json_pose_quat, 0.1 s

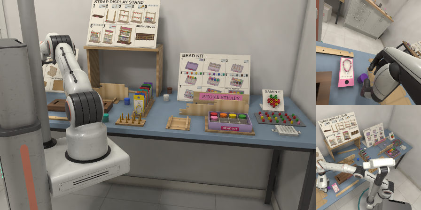R -20 657 54, -4 -1 -100, -96 -26 5, 16, tips 24 40 154, 24 93 156, 9 62 105, -14 57 94, -30 55 84. Base. Camera -269 -929 543, 54 77 -34, 82 -57 1
{"arm": {"position": [-0.020, 0.657, 0.054], "rotation": [0.019, 0.794, -0.608, -0.013], "gripper": 0.016, "thumb": [0.024, 0.040, 0.154], "index": [0.024, 0.093, 0.156], "middle": [0.009, 0.062, 0.105], "ring": [-0.014, 0.057, 0.094], "little": [-0.030, 0.055, 0.084]}, "base": [0.000, 0.000, 0.000]}

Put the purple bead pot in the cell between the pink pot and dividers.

{"arm": {"position": [-0.020, 0.658, 0.050], "rotation": [0.017, 0.793, -0.609, -0.017], "thumb": [0.024, 0.040, 0.155], "middle": [0.009, 0.062, 0.104]}}
